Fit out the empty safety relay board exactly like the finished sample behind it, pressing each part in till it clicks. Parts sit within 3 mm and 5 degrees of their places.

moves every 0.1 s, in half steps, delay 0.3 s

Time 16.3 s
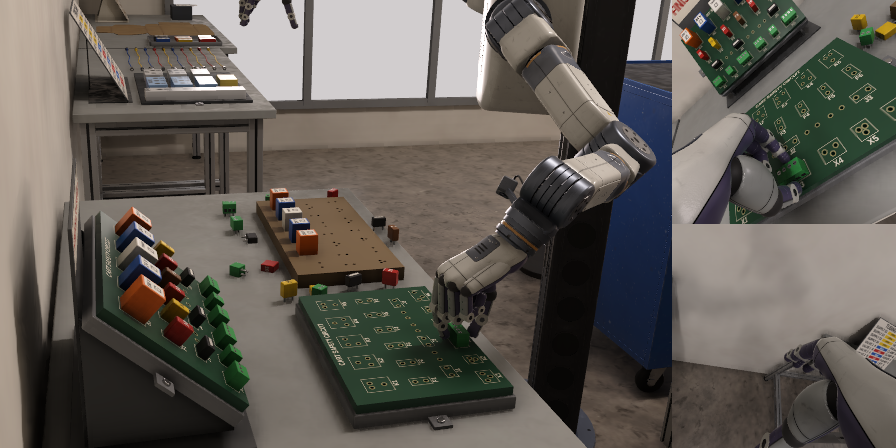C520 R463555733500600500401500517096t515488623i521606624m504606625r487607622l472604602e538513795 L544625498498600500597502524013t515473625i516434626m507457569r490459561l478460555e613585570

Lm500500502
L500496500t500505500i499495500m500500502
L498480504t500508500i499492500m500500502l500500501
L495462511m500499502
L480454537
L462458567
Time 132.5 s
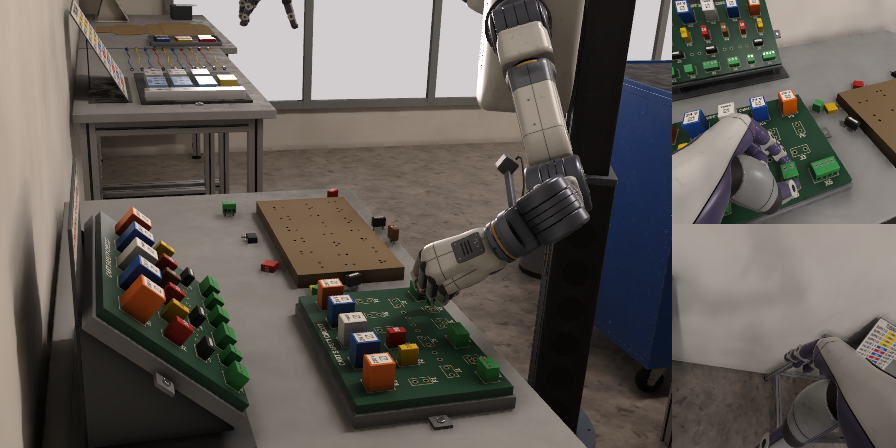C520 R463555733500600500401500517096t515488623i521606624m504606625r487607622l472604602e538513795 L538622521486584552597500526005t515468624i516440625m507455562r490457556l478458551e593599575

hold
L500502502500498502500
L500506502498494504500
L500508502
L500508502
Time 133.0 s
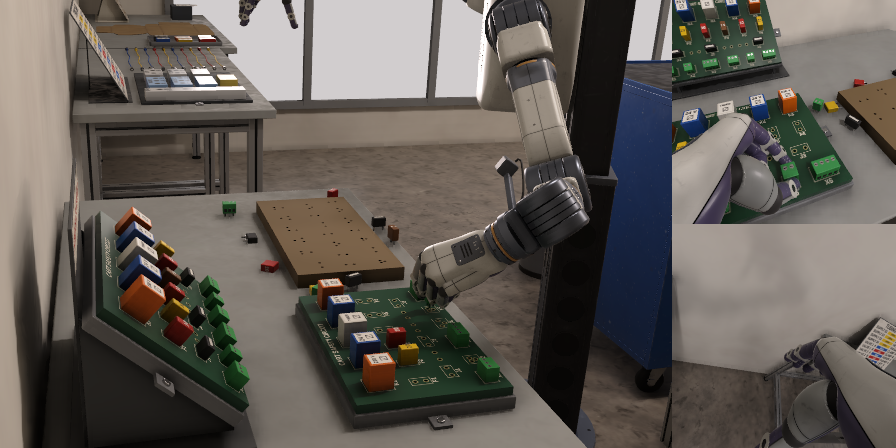C520 R463555733500600500401500517096t515488623i521606624m504606625r487607622l472604602e538513795 L538623521486584552596500526005t515468624i516440625m507455562r490457556l478458551e593600575

L500510502t502486496i501512496r500499500
L500510500
L500508500
hold
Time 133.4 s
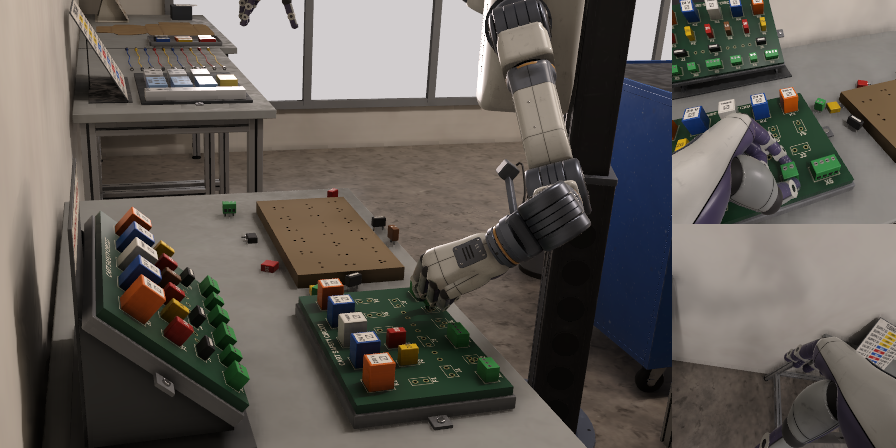C520 R463555733500600500401500517096t515488623i521606624m504606625r487607622l472604602e538513795 L537624522483584551596502529005t515468624i516440625m507455562r490457556l478458551e594601577

L500508500
hold
hold
L500504500
L500500500
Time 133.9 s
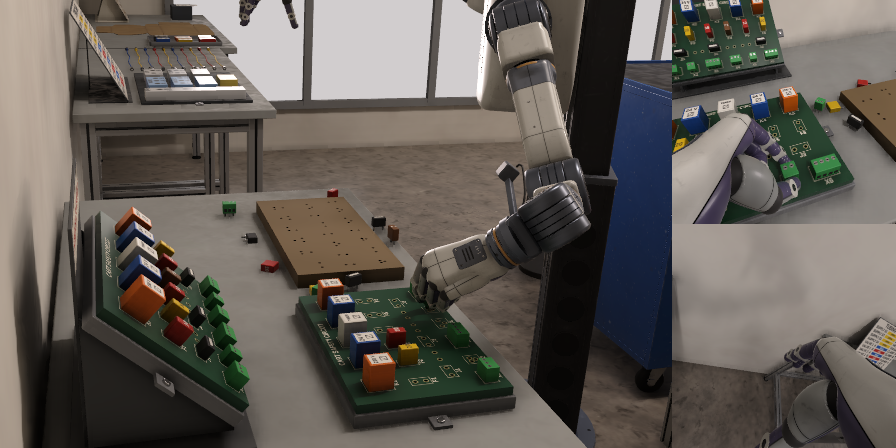C520 R463555733500600500401500517096t515488623i521606624m504606625r487607622l472604602e538513795 L537624522483584551596502529005t516468624i516440625m507455562r490457556l478458550e594601577

L502494500
L502492500
L500490500
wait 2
L500500500
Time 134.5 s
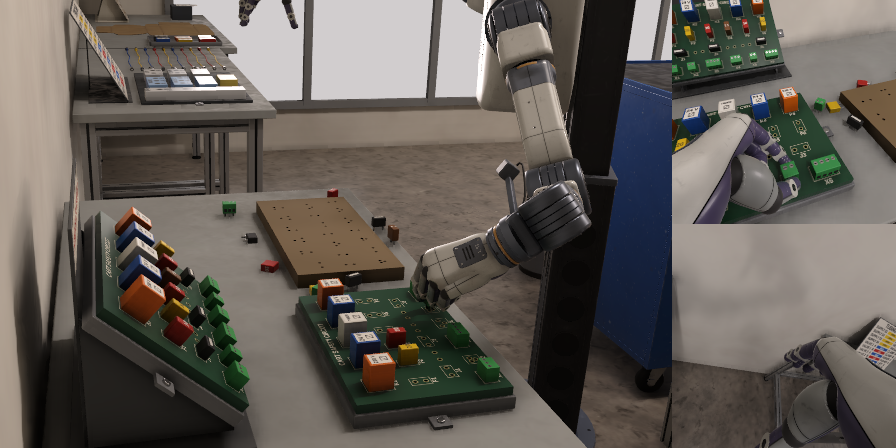C520 R463555733500600500401500517096t515488623i521606624m504606625r487607622l472604602e538513795 L538624522483584551596502529005t516468624i516440625m507455562r490457556l478458550e594601577

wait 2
L502502500498504504500
L502504500497508506500
L502508500
L500508500
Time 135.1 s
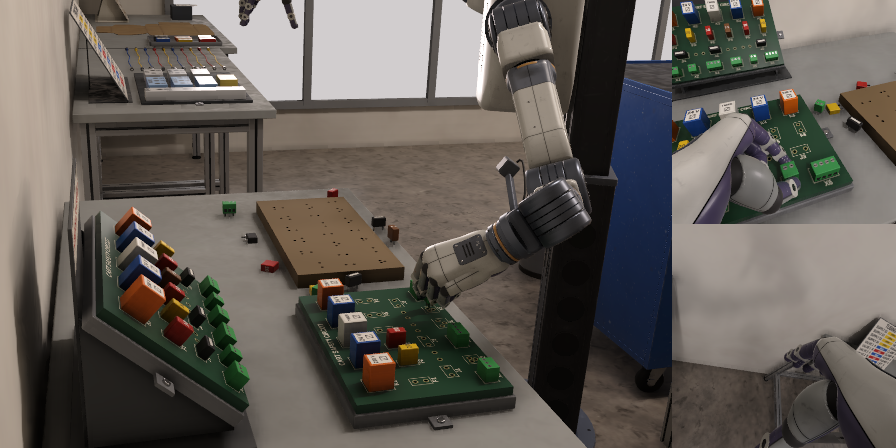C520 R463555733500600500401500517096t515488623i521606624m504606625r487607622l472604602e538513795 L537623522483584551596502529005t516468624i516440625m507455562r490457556l478458550e594601576

L500510500
L500510500
hold
hold
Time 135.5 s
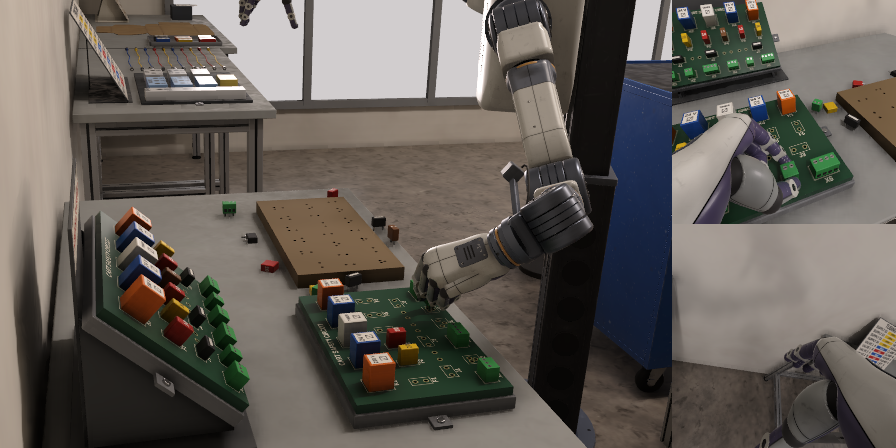C520 R463555733500600500401500517096t515488623i521606624m504606625r487607622l472604602e538513795 L538624522482584551597505525005t516468624i516440625m507455562r490457556l478458550e594601576

hold
L500506500t500487496i502513496
L500514500
L500516500
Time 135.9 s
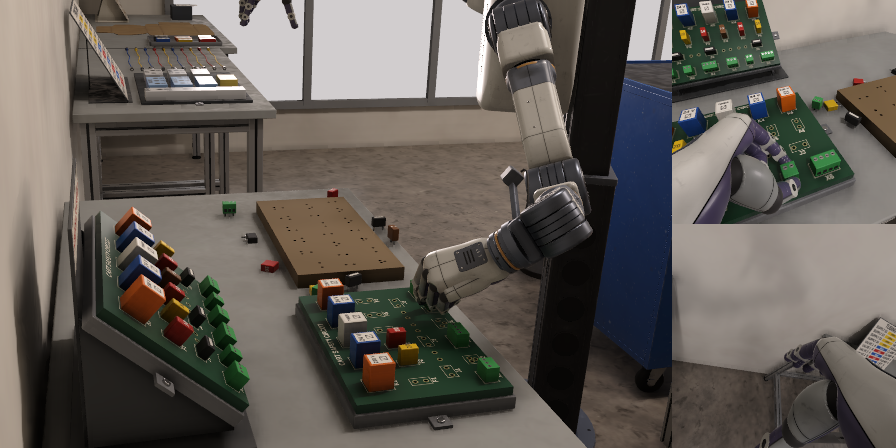C520 R463555733500600500401500517096t515488623i521606624m504606625r487607622l472604602e538513795 L538625522482584551597505525005t516468624i516440625m507455562r490457556l478458550e594601576

L500514500
L500514500
hold
hold
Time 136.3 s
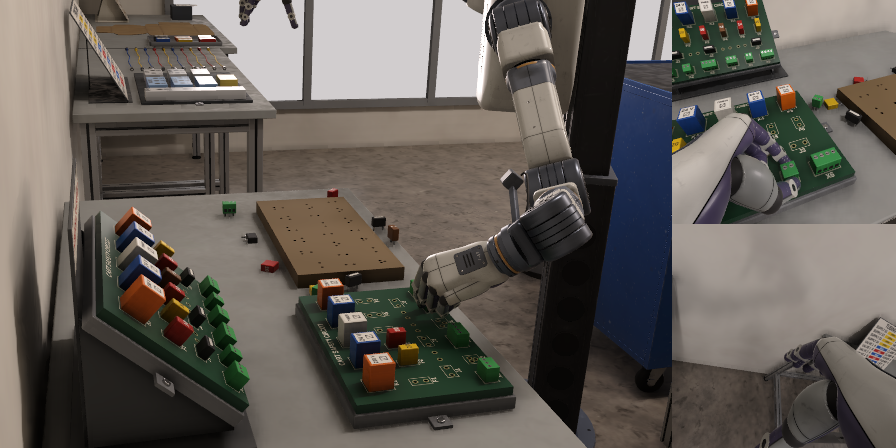C520 R463555733500600500401500517096t515488623i521606624m504606625r487607622l472604602e538513795 L538627522482584551597505525005t516468624i516440625m507455562r490457556l478458550e594601577

L500504500t499488496i502512496
L500494500t499489497
L500494500t499490497i502511497
hold
Lt500490497i502510497
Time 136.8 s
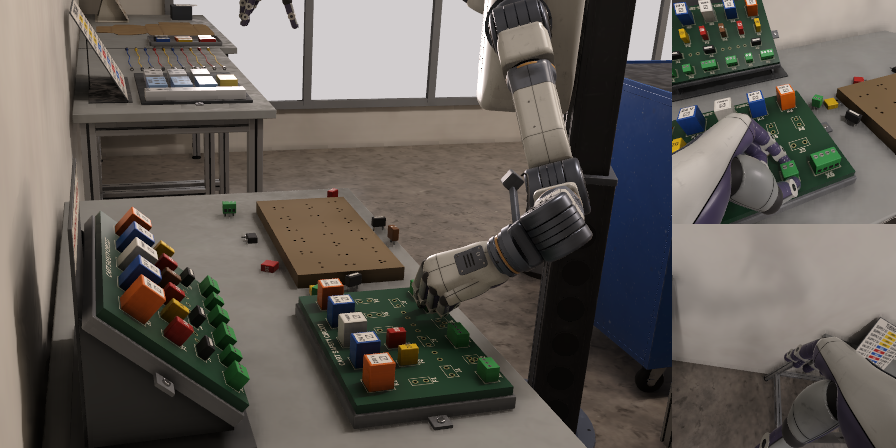C520 R463555733500600500401500517096t515488623i521606624m504606625r487607622l472604602e538513795 L538627522482584550597505525005t516467624i516440625m507455562r490457556l478458550e594601577

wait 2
Lt500495499i501505499
L500498500t500499500i499500500
Lt500502500i500498500
L500500500t500504500i499496500
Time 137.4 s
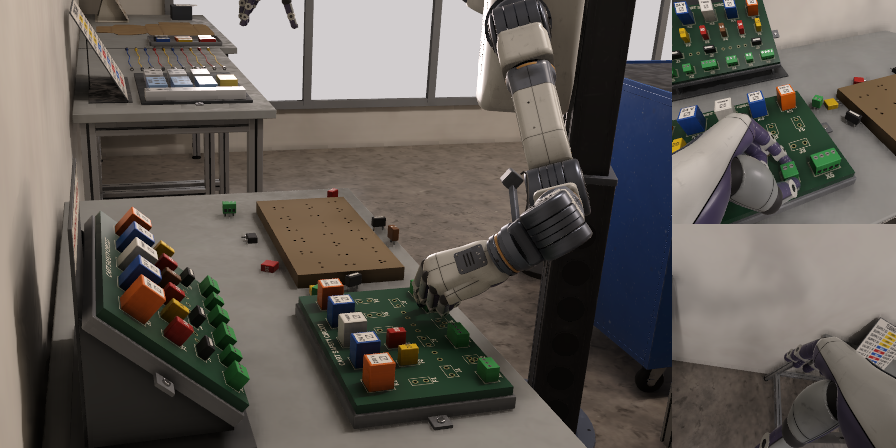C520 R463555733500600500401500517096t515488623i521606624m504606625r487607622l472604602e538513795 L538626522482584551597505525006t515468624i516439626m507455562r490457556l478458550e594602577

Lt500506500i500493500m500500502r500501502l500501501
Lm500501507r500500504l501502505
Lt500502500i500497499m500501505r500501504l500501504
Lm500500506r500503504l501502504
Lm499500505r500503504l500501504
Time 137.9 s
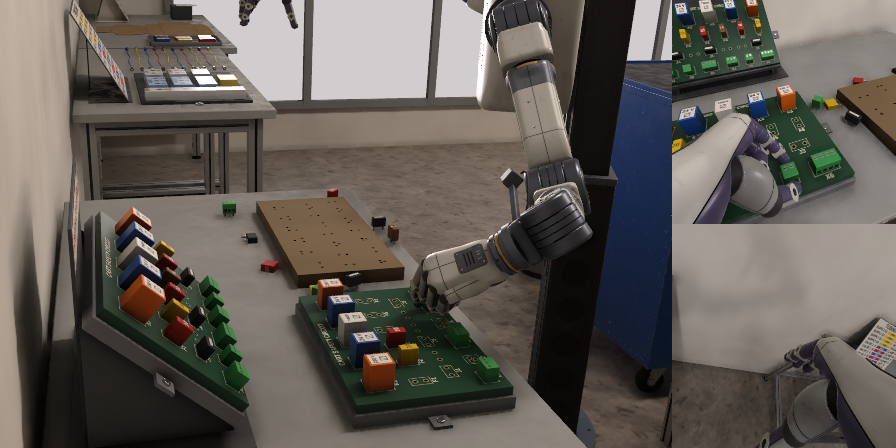C520 R463555733500600500401500517096t515488623i521606624m504606625r487607622l472604602e538513795 L538626522482584551597505525014t515473624i515433626m507455563r490457557l478459551e594601577

L500498500m499500505r500501504l501501504
L498486500m500501503r500499503
L498468502m500500502r500500502l500500502
L488452516496508500500r500500502l500500501e511492493
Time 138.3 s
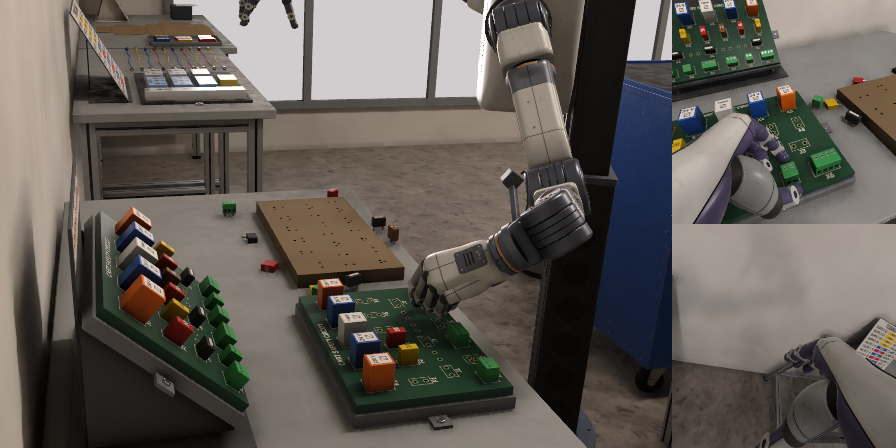C520 R463555733500600500401500517096t515488623i521606624m504606625r487607622l472604602e538513795 L538626522482584551597505525015t515474624i516432625m506456571r490460563l478461557e594601577

L469446540494518499500e519490494
L446452567492528497500e523488493
L430468589490534497500e508496499
L421482600488540497500e490506503
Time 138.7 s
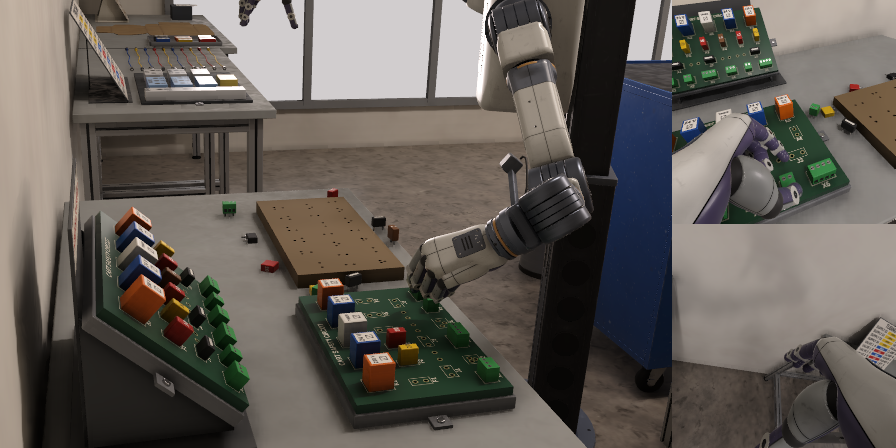C520 R463555733500600500401500517096t515488623i521606624m504606625r487607622l472604602e538513795 L536620523484585550597505522015t515474624i516431625m506457574r490460566l478461559e594601576

L418492605486542500500e474512505
L416498605486542500500
L418500605486542502500
L418500605486542502500
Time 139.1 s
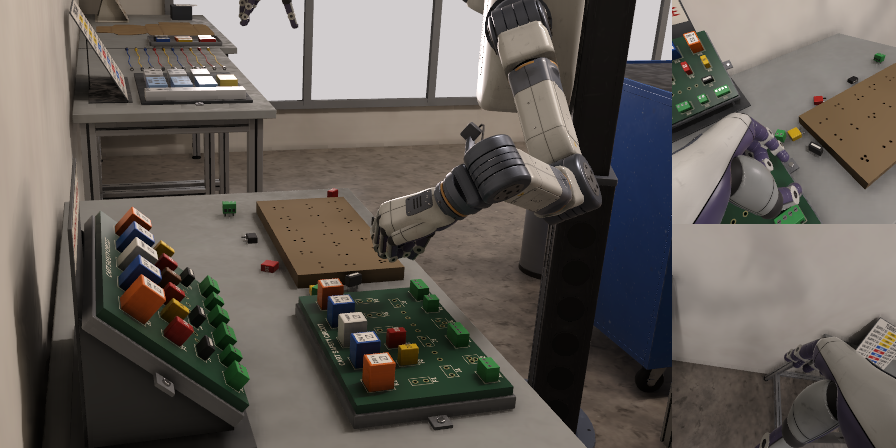C520 R463555733500600500401500517096t515488623i521606624m504606625r487607622l472604602e538513795 L524614540497589545600504499015t515474624i516431625m506456574r490460566l479461559e596600575

L418500605486542504500
L418500605487542506500
L418500607487542506500
L420498604487542508500
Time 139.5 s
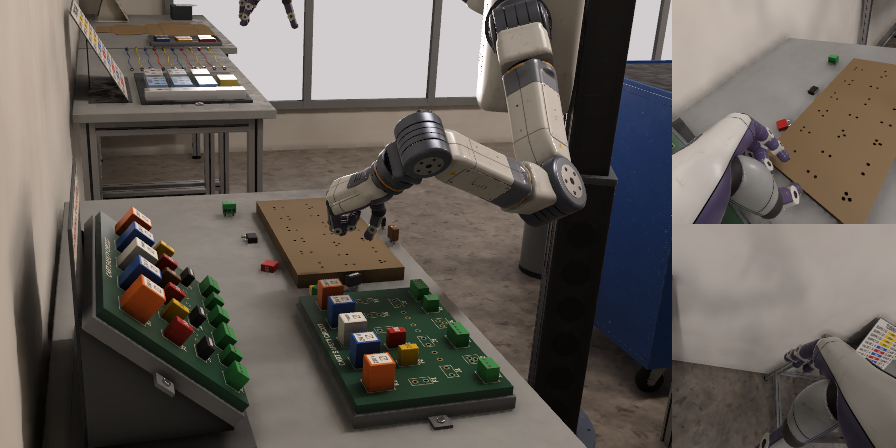C520 R463555733500600500401500517096t515488623i521606624m504606625r487607622l472604602e538513795 L509614560508593535596502471015t515474624i516431625m506456574r490460566l479461559e590601576

L420498604489542507500
L422500604489540509500
L420500606489540509500
L420500604489542511500
